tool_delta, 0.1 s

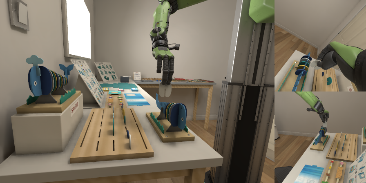R 104 57 528, -1 98 -19, 2 -19 -98, 0, tips 16 42 123, 22 57 125, 4 56 125, -10 40 66. Base. Camera 250, 1 18 98, 100 -3 0

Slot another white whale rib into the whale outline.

R519480504503503484500t500508497i500496499m499497499r500500500 B500500500
